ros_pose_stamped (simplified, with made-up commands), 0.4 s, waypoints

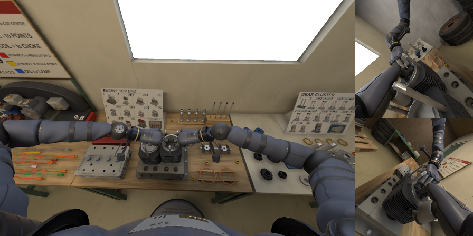R 414 -7 191, 19 29 -94, -7 96 28, 11, tips 15 35 123, 23 62 124, 5 59 125, -10 43 56, -22 42 51. L 413 89 192, 19 -31 -93, 3 95 -31, 11, tips 14 -34 123, 22 -62 124, 6 -59 125, -10 -43 56, -22 -42 51. Base. Head 2 49. Camera 130 1 741, 65 2 -76, 3 -100 0
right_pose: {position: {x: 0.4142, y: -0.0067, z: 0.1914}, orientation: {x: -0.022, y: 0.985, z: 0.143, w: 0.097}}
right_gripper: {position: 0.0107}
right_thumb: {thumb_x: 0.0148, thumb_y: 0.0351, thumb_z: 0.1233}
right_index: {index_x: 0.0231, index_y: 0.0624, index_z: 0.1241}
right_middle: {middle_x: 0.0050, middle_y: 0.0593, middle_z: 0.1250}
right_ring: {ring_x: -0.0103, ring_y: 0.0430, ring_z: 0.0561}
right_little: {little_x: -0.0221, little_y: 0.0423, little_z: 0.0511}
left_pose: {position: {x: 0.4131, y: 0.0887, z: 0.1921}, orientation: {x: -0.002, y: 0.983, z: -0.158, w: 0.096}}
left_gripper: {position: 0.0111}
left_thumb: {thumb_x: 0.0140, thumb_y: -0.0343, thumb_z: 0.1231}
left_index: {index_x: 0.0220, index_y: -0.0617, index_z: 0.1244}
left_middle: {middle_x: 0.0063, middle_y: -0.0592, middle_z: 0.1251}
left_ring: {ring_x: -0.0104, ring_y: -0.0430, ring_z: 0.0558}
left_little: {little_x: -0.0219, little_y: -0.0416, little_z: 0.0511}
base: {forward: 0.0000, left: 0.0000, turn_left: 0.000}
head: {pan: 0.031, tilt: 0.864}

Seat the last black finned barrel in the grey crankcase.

right_pose: {position: {x: 0.4114, y: -0.0032, z: 0.1934}, orientation: {x: -0.026, y: 0.984, z: 0.148, w: 0.099}}
right_gripper: {position: 0.0000}
right_thumb: {thumb_x: 0.0152, thumb_y: 0.0723, thumb_z: 0.1031}
right_index: {index_x: 0.0215, index_y: 0.0467, index_z: 0.1180}
right_middle: {middle_x: 0.0047, middle_y: 0.0382, middle_z: 0.1127}
right_ring: {ring_x: -0.0106, ring_y: 0.0426, ring_z: 0.0555}
right_little: {little_x: -0.0218, little_y: 0.0423, little_z: 0.0511}
left_pose: {position: {x: 0.4124, y: 0.0896, z: 0.1930}, orientation: {x: -0.002, y: 0.983, z: -0.157, w: 0.100}}
left_gripper: {position: 0.0149}
left_thumb: {thumb_x: 0.0142, thumb_y: -0.0319, thumb_z: 0.1233}
left_index: {index_x: 0.0231, index_y: -0.0641, index_z: 0.1246}
left_middle: {middle_x: 0.0057, middle_y: -0.0611, middle_z: 0.1254}
left_ring: {ring_x: -0.0102, ring_y: -0.0425, ring_z: 0.0560}
left_little: {little_x: -0.0212, little_y: -0.0407, little_z: 0.0517}
